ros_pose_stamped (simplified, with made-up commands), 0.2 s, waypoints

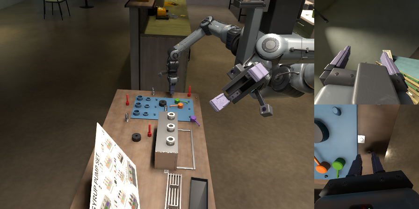R 290 -599 828, 0 0 -100, 5 -100 0, 30. L 434 584 1490, 64 74 22, 55 -25 -80, 94. Base. Camera 671 1030 1748, -14 -84 -53, -99 15 3
right_pose: {position: {x: 0.2901, y: -0.5989, z: 0.8283}, orientation: {x: -1.000, y: -0.025, z: 0.001, w: 0.001}}
right_gripper: {position: 0.0301}
left_pose: {position: {x: 0.4337, y: 0.5844, z: 1.4898}, orientation: {x: -0.624, y: 0.031, z: -0.483, w: 0.613}}
left_gripper: {position: 0.0940}
base: {forward: 0.0000, left: 0.0000, turn_left: 0.000}

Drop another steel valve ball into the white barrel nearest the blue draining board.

right_pose: {position: {x: 0.2898, y: -0.6038, z: 0.8254}, orientation: {x: -1.000, y: -0.025, z: 0.000, w: -0.001}}
left_pose: {position: {x: 0.4337, y: 0.5845, z: 1.4899}, orientation: {x: -0.624, y: 0.031, z: -0.483, w: 0.613}}
base: {forward: 0.0000, left: -0.0001, turn_left: 0.000}
